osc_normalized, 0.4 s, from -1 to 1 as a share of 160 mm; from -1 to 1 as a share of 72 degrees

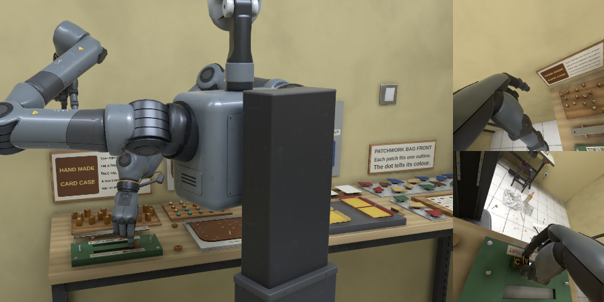R 397 115 46, 14 -5 -99, -74 65 -14, 4, tips 16 32 123, 25 60 125, 6 45 63, -14 43 56. L 570 208 414, 0 0 -100, -100 0 0, 71, tips 17 13 122, 29 -105 124, 6 -44 75, -13 -40 67. Base. Camera -787 705 578, 77 -61 -21, -62 -78 0

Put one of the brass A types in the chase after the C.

[-0.001, 0.000, -0.025, 0.014, 0.034, 0.000, 1.00, 0.000, 0.000, 0.000, 0.000, 0.000, 0.000, 0.000, 0.000, 0.000, 0.000, 0.000, 0.000, 0.000, 0.000, 0.000, 0.000, 0.000, 0.000, -0.47, 0.000, 0.000, 0.000, 0.000, 0.000, 0.000, 0.000, 0.000, 0.000, 0.000, 0.000, 0.000, 0.000, 0.000, 0.000]
